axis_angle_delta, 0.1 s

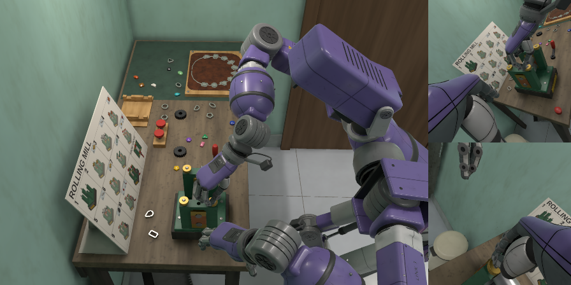R 497 117 202, 5 3 -100, 88 47 6, 0, tips 23 52 117, 23 57 124, 7 60 125, -10 43 56. L 449 311 272, 0 0 -100, -77 64 0, 96, tips 15 12 123, 21 -106 124, 4 -106 125, -13 -107 122. Base. Camera 470 720 1095, 2 -67 -74, -100 -3 -1

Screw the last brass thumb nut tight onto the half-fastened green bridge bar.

right position: -0.2 -0.2 0.5; rotation: -0.02 0.01 1.00 14.0; thumb: -0.6 -0.9 0.3; index: 0.0 0.1 -0.1; middle: -0.1 -0.3 -0.3; ring: 0.0 -0.2 0.4
left position: -0.1 -0.1 0.0; rotation: 0.64 -0.76 -0.12 0.1
